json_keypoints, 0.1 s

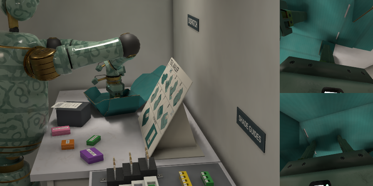R 476 -138 15, 0 0 -100, 39 92 0, 70. L 586 -43 60, 10 -13 -99, 39 92 -8, 0. Base. Camera -696 -1598 610, 65 71 -27, 73 -68 -3
{"right": {"points": [475.6, -138.0, 134.8, 458.5, -179.7, 14.8, 493.5, -96.5, 14.8]}, "left": {"points": [574.3, -27.2, 178.6, 590.0, -34.0, 59.5, 582.3, -52.3, 61.2]}, "base": [0.0, 0.0, 0.000]}

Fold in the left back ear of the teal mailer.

{"right": {"points": [475.7, -139.2, 124.3, 458.5, -180.7, 4.2, 493.3, -97.3, 4.4]}, "left": {"points": [554.3, -8.6, 218.5, 566.5, -12.9, 98.8, 558.8, -31.3, 100.3]}}
